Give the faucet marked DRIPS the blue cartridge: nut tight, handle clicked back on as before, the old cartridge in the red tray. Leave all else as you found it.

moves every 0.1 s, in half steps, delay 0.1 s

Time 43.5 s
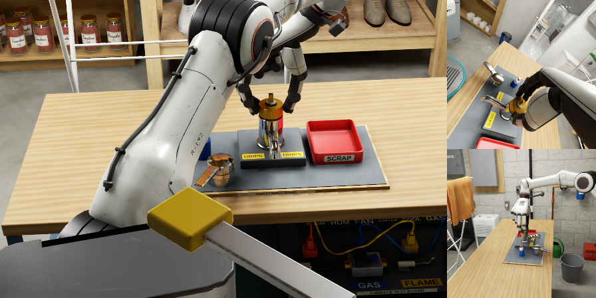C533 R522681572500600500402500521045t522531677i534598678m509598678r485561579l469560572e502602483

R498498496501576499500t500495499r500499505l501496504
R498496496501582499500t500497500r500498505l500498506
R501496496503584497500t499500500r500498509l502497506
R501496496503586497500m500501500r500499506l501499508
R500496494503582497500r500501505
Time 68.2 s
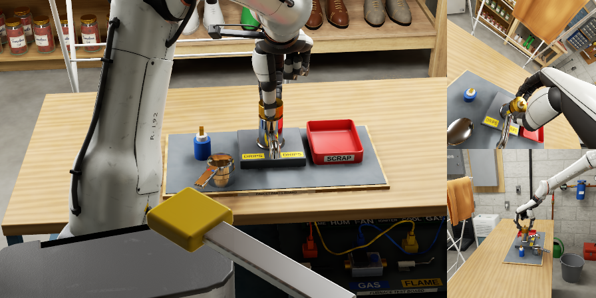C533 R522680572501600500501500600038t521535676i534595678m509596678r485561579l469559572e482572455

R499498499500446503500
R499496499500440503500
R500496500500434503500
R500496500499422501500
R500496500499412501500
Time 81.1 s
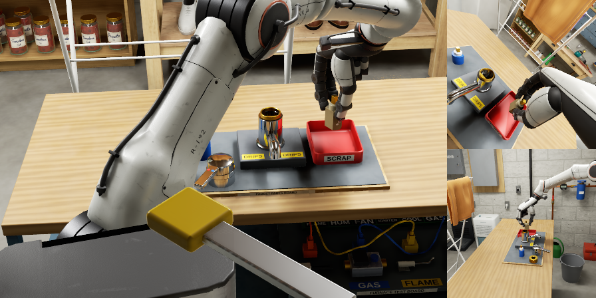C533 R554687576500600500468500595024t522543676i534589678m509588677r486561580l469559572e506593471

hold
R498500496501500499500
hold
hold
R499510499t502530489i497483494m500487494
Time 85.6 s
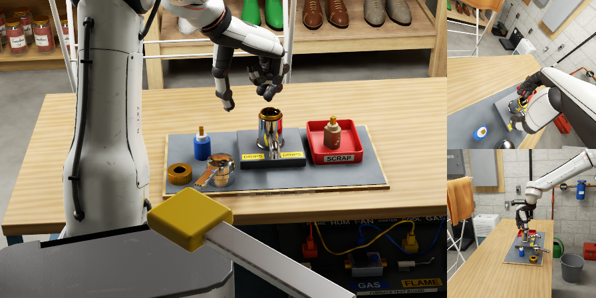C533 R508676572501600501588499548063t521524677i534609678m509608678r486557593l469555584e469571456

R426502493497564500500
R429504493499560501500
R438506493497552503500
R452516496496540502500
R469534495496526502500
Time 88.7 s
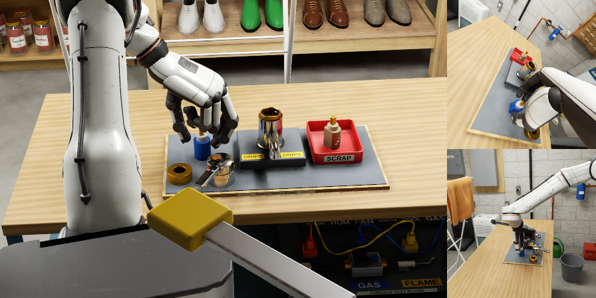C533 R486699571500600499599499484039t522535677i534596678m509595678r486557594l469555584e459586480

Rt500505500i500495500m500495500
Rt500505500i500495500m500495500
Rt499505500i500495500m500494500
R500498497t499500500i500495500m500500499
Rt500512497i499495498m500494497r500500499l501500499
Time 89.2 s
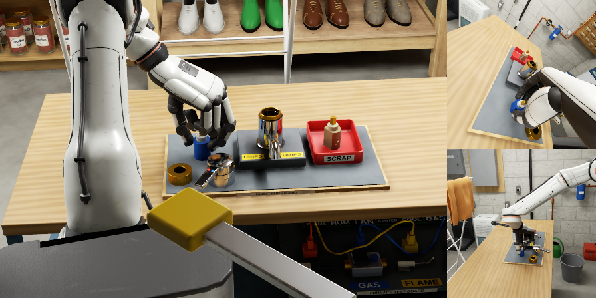C533 R486700571500600499599500484028t522540677i534589678m509589679r486557594l469555584e459587480

Rt502527491i498489496m500488494r500500496l501501497
Rt504534488i497486495m500485494l501501496
Rt503528491i498488496m499487495r500500496l501501496
Ri498487496r500500496l501501497
Rt502526492r500500496l501501497
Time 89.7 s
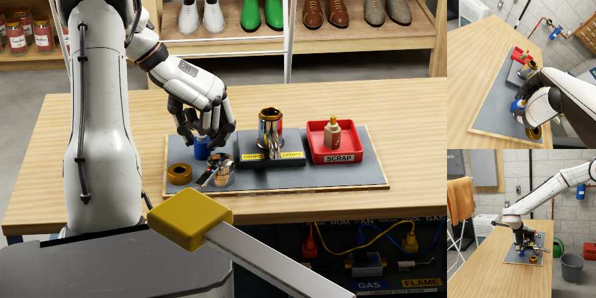C533 R486700571500600499599500484025t522543676i534589678m508589678r486557589l470557580e459587480

Rr500501496l500501497
Rr500501496l500501497
hold
Rm500487495r499501496l500501497
R501488499
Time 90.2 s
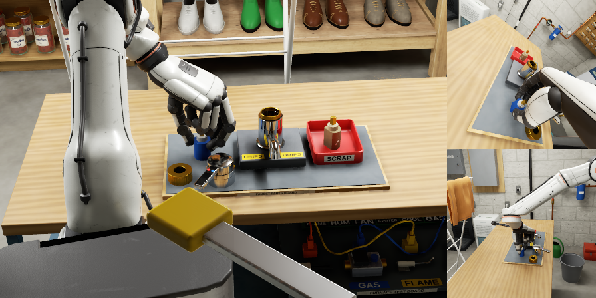C533 R486700571500600499599500484024t522543676i534588678m508589678r486558584l470558575e459587480

R501476499
R501466499500496500500r500502498l500501499
R504460498500488500500
R510464498500474500500
R516474498500460500500t502530490i497485495m500485494r500501499
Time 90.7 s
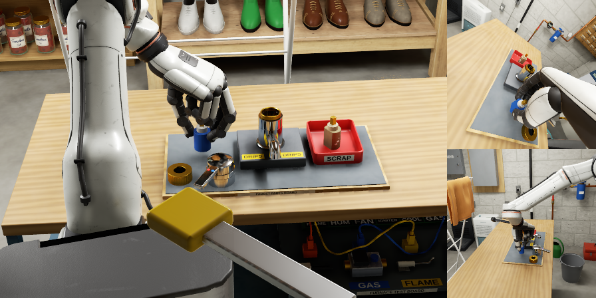C533 R487692571500600499600500491024t522543676i534588678m508589678r486560580l469560573e459582475

R521480498500448500500t503533488i497483494m500483493
R527476498501440501500t503537486i497481493m500481492
R527474498501436501500
R525474497501436501500
R525474499503434500500
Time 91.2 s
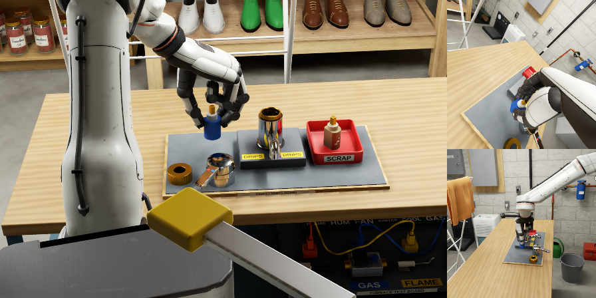C533 R493687571500600499590500543024t522543676i535588678m509589678r486561579l469560572e464572460

R527474498501434501500
R523476497501444501500
R518480498503454500500
R517482500501458501500
R517484500501462501500
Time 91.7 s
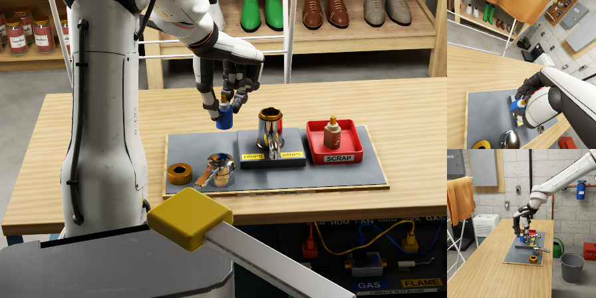C533 R499681571501600499556500583024t522543676i535588678m509589678r486561579l469560572e469569451

R517484500503466503500
R514486497501468501500
R513486498501470501500
R511486500501470501500
R513488498501468501500
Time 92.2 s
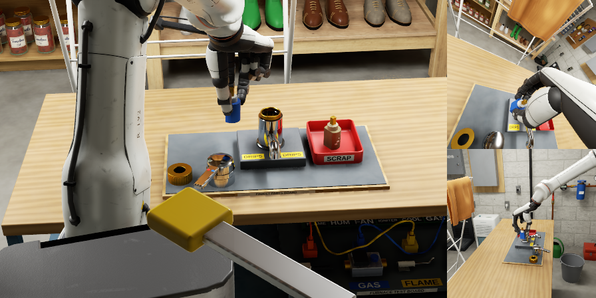C533 R502678571501600499529500596024t522543676i535588678m509589678r486561579l469560572e471568449

R514488500501468501500
R514486500500468503500
R514484500500464503500
R517482500501458501500
R518482498501454501500
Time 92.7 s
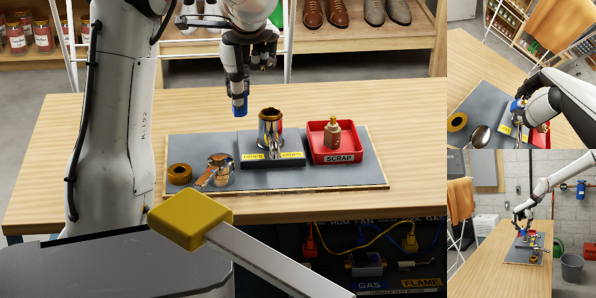C533 R507674571501600500494500600024t522543676i535588678m509589678r486561579l469560572e477570451

R520478499500446503500
R523476499499438501500t504537486
R528476499499434501500
R527476498499434501500
R527476498499434504500
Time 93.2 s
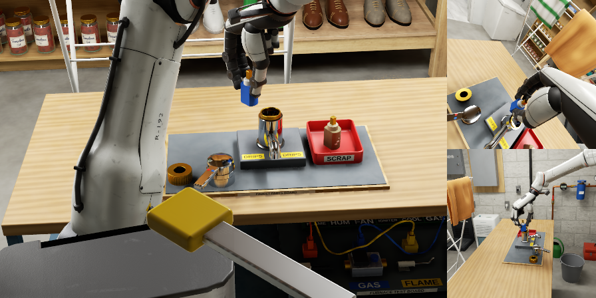C533 R512669572502600501448500586024t523543676i535588678m509589678r486561579l469560572e485575459

R527476498497434503500
R527478498497436503500
R524478498497440500500
R520488497497450500500
R514502497496460502500
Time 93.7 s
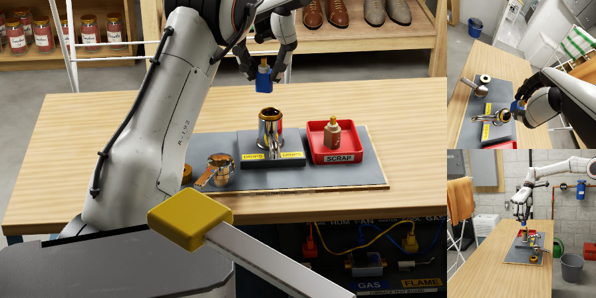C533 R520662572501600503407500535024t523543676i535588678m509589678r486561579l469560572e499594477

R508526497494474500500
R503544497496486499500
R500546497497494500500
R500534497
R498518496
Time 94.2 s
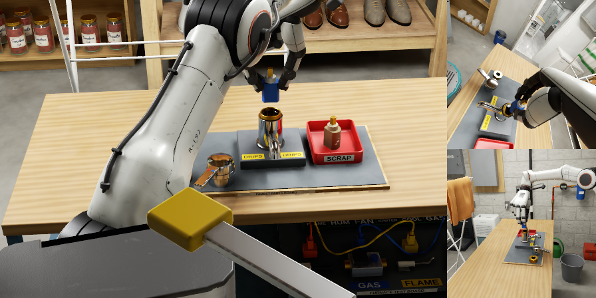C533 R522670572500600501402500518024t523543676i535588678m509589678r486561579l469560572e501602483

hold
hold
R500496497
hold
R500500497
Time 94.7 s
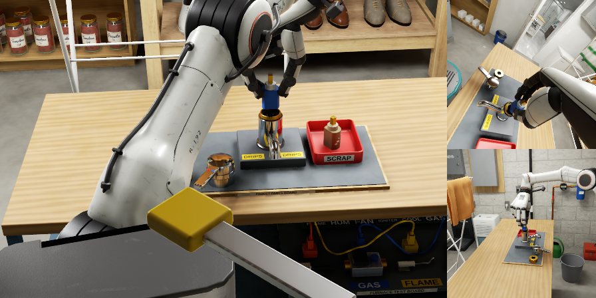C533 R522672572500600500402500518024t523543676i535588678m509589678r486561579l469560572e502602483

R499506499
R499508499
R497508497
R497508497
R499508499
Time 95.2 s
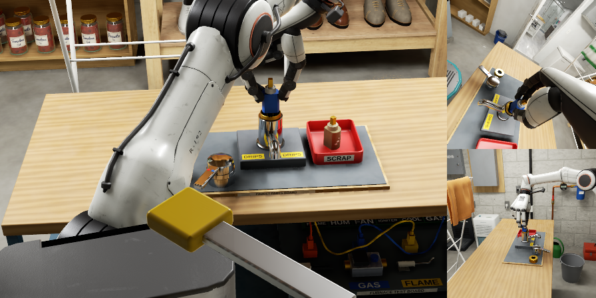C533 R522675572500600500402500518024t523543676i535588678m509589678r486561579l469560572e502603483

R499510499
R499514499
R499498499
hold
hold
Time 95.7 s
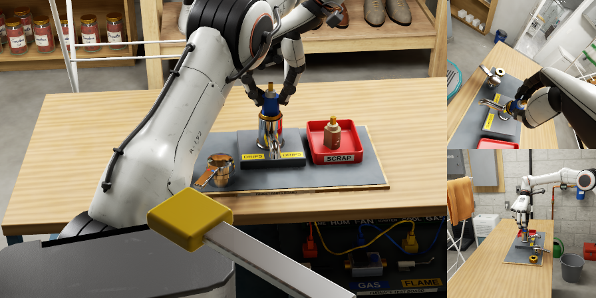C533 R522676572500600500402500518024t524543676i535588678m509588678r486561579l469560572e502602483

R499496499
hold
hold
R499500499
R499504499
R499504499
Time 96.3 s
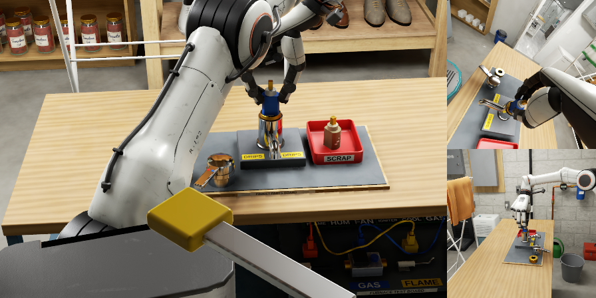C533 R522676572500600500402500518024t524543676i535588678m509588678r486561579l469560572e502603483

hold
hold
R499500499
R499504499
R499506499
R499508499
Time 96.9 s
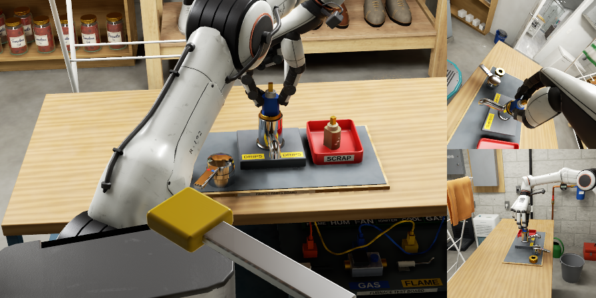C533 R522677572500600500402500518024t524543676i535588678m509588678r486561579l469560572e502603483

R500508500
R500510500
R499512501
R499514501
R499512501t501537486i495481493m499483492
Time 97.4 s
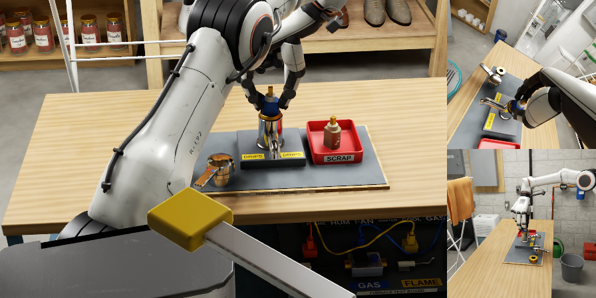C533 R522679572500600500402500518024t524543676i535588678m509588678r486561579l469560572e502603483

R500496500
hold
R499494501
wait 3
R500496500
R500498497
R500500497
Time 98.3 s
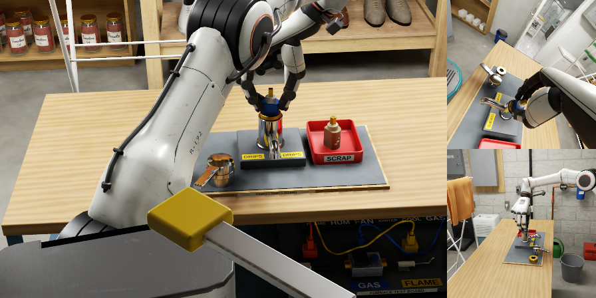C533 R522680571500600500402500518024t523543676i534588678m509588678r486561579l469560572e502603483

R501502499
hold
R500502500
hold
Rt500537486m499483493
hold
hold
R499498499
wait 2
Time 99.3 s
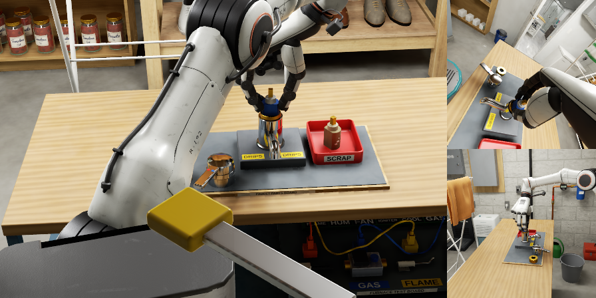C533 R522680571500600500402500518024t523543676i534588678m509588678r486561579l469560572e502602483

hold
R499498499
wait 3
R499500499t500526491i498486495m499488495
R500502500t500508498i499496499m500496499
Rt500499500i500501500m500501500
R501502499t500499500i500501500
Rt500499500i500502500m500502500
Rt500498500i499502500m500502500
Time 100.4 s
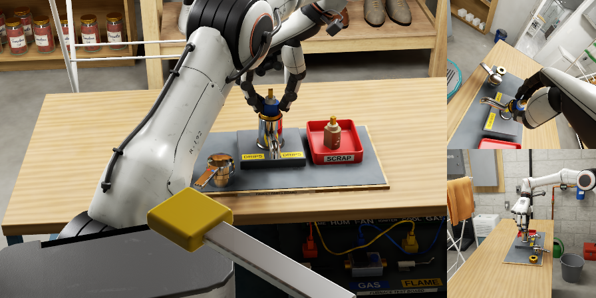C533 R522680572500600500402500518029t523540676i534591678m509591678r486561579l469560572e502603483

Rt499494500i499506500m500507500r500499502l500499502
R499496499t499490500i499512500m500512500r500499505l501497504
R497486497t499486500i500516500m500515500r500498505l501497508
R497474497t499484500i500517500m500516500r500498509l500499504
R491468495500504500500t499487500i500512500m500513500l500500502
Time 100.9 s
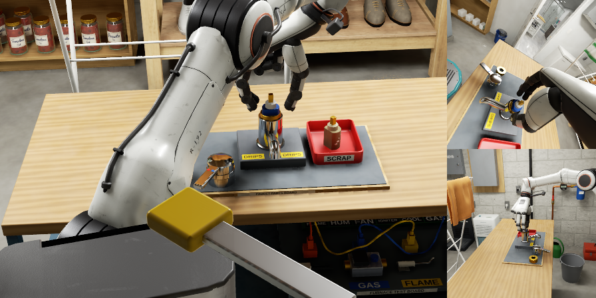C533 R522678572500600501402500518062t522525677i534609678m509608678r486558586l469557579e502602483

R484472491500510500500r499501505l500500502
R468490484500522500500r500500503
R454506479500534500500r500500503l500500502
R443518473500542500500l501500502
R437520471501546499500r500499502l501500502
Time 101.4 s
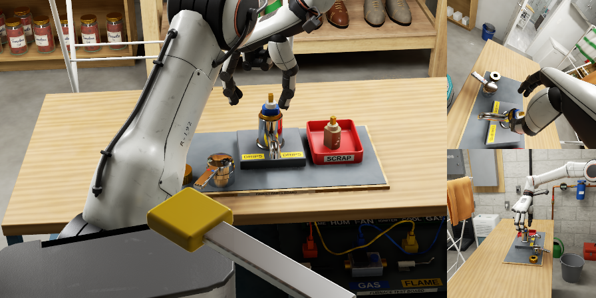C533 R514677568500600500407500538076t521517676i533615678m509616678r486558593l469557581e497591476

R431522468501550499500r500499501
R426524465503556500500l500499502
R423526462503558500500
R417528460501562499500
R416530461501562499500l501500501
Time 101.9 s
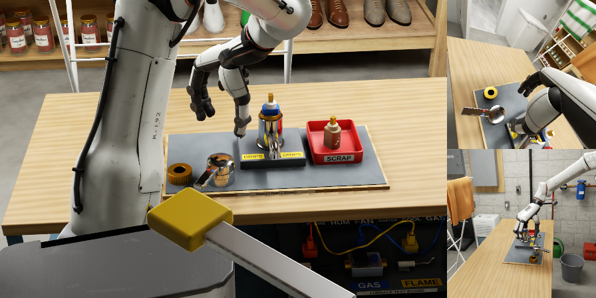C533 R493685559500600499443501582077t521517677i533615678m509616678r486557594l469556584e478570453

R423528462501556499500
R433526466501550499500
R450520474503540500500
R463520481503528500500
R481520491500512500500
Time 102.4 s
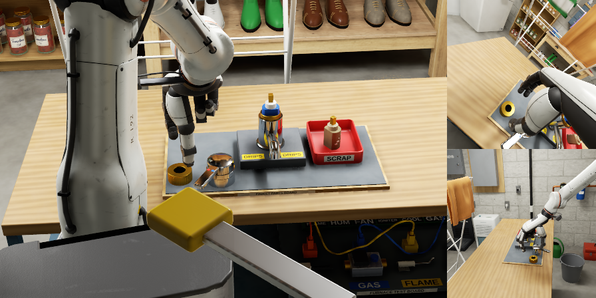C533 R477692551500600501483499598077t521517677i533615678m509616678r486557594l470556585e468565439

R493518496499504499500
R499510499
hold
hold
R499508499t500504500i500496500m500496500
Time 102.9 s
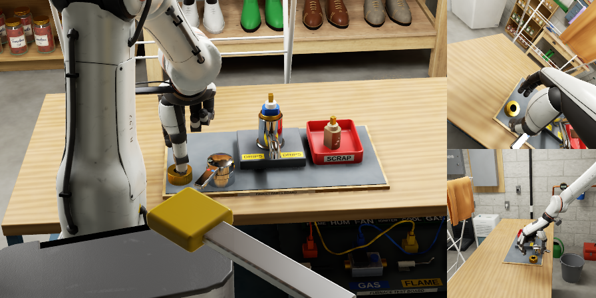C533 R476694551501600500484500599077t521517677i533615678m509616678r486557594l470556585e468565440

R497522497t500505500i500495500m500495500
R496538496t500505500i500495500m500495500
R497544494t500504500i500495500m500495500
R498538496t500504500i500495500m500495500
R500524497t500504500i500495500m500495500
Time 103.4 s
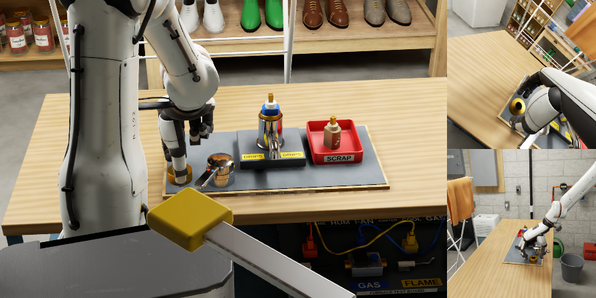C533 R475704550501600500484501599062t521524677i533607678m509608678r486557594l470556585e469567446

R501508499t500504500i500495500m500495500
Rt500504500i500495500m500495500
Rt500504500i500495500m500495500
Rt500504500i500495500m500495500
R499498499t500504500i500495500m500495500
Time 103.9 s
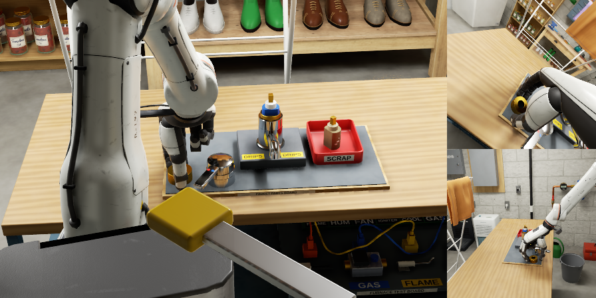C533 R475705550501600500484500599050t522529677i533600678m509601678r486557594l470556585e469567447

Rt500504500i500495500m500500499
Rt500504500i500495500m500502500
Rt499500500i500494500m500502500
Rt500509498i500495499m500494499r500500498l500500498
Rt502520495i499492497m500489497r500500496l500500496
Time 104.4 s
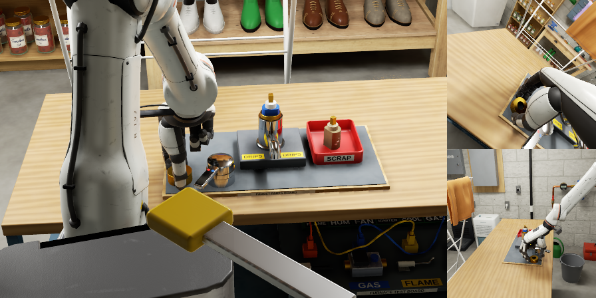C533 R475705550501600500484500599043t521532677i534594679m509599678r486557594l470556584e469567447

Rt503529493i498488496m500486496r500500496l501500496
Rt503526493r500500496l501501496
Rt503526493i498486496m499487496r500500496l501501496
Rr500500496
R500496500r500501496l500501497
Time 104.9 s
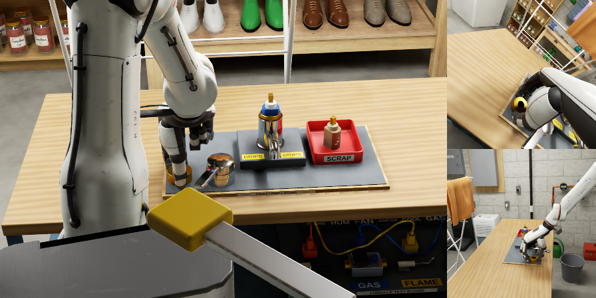C533 R475705550501600500484500599039t522535676i534594678m508596677r486557587l470557578e469567447

R501486499r500501496l500501497
R503470500501498501500
R509448503501492501500r499501496l500501497
R520432508500482500500
R541432517497464500500
